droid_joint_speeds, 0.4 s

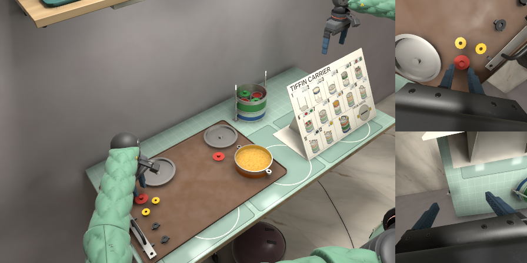R joints 111 69 -99 100 -81 99 -149, 732 -519 241, 0 0 -100, 1 100 0, 110. L joints 105 64 -110 99 -85 82 -126, 777 464 67, 0 0 -100, -34 94 0, 30. Torso joints 539. Base. Camera 65 690 946, 61 -42 -67, -62 -78 -8

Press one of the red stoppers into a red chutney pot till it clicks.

[0.00, 0.00, 0.00, 0.00, 0.00, 0.00, 0.00, 0.00, -0.10, 0.00, -0.01, 0.00, -0.06, -0.09, 0.00, 0.72, 0.000, 0.000, 0.000, 0.000]
